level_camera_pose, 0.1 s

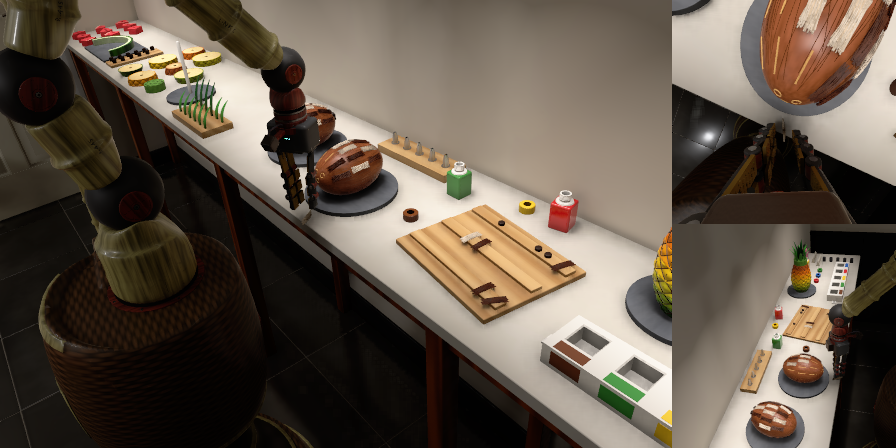R -131 605 1015, 0 100 0, 90 -1 -44, 26. Base. Camera 1510, -6 55 83, 99 11 0
R467651504500600500590499456026 B500500500

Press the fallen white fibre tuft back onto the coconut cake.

R467652504500600500590500456026
